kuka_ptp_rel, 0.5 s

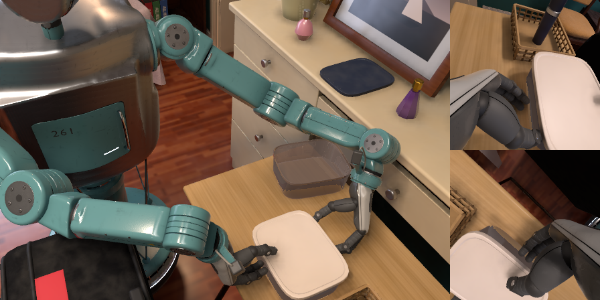R joints 84 -21 -56 41 64 -71 141, 593 239 789, 2 94 -34, -1 -34 -94, 38, tips 15 20 125, 21 73 126, 4 72 124. L joints 49 46 -3 67 82 -89 25, 578 390 763, -22 -80 -55, -87 -9 48, 46, tips 13 -17 124, 20 -79 126, 4 -77 126. Torso joints 137. Camera 941 -29 1493, -65 33 -69, 44 90 1

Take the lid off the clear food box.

R: PTP_REL {A1 1.03, A2 0.75, A3 -3.80, A4 -0.09, A5 3.80, A6 1.66, A7 0.53}
R: GRIP(40.2)
R: SET_index({index_x -0.1, index_y 1.2, index_z -0.6})
R: SET_middle({middle_x -0.6, middle_y 1.0, middle_z 0.8})
L: PTP_REL {A1 4.53, A2 -0.55, A3 -3.04, A4 -4.47, A5 -1.27, A6 -3.56, A7 1.85}
L: GRIP(42.3)
L: SET_thumb({thumb_x 2.0, thumb_y 0.3, thumb_z 0.9})
L: SET_index({index_x 0.3, index_y 1.4, index_z -0.4})
